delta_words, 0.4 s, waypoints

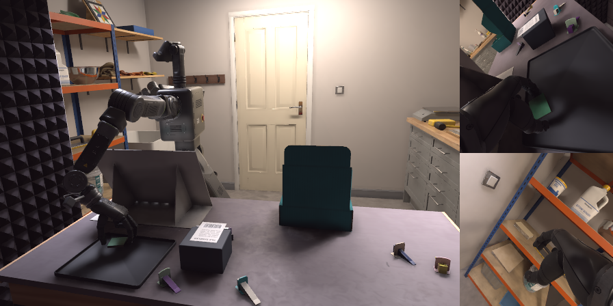R -650 210 1984, -42 91 -6, -90 -42 -14, 57, tips 15 10 124, 24 83 126, 7 83 125, -10 40 67, -21 39 59. L -372 496 906, 1 100 0, -100 1 -8, 67, tips 15 -5 124, 24 -86 125, 7 -87 125, -10 -41 66, -21 -39 60. Base. Camera 1414, -1 24 97, 100 4 0

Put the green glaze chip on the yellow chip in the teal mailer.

R left 1 up 1 tipaway 0 open 1t500500500i500500500m500500500r500500500l501500498 L down 1 away 1 tipright 1 close 15t500493500i500508500m500508500l500500500 B500500500
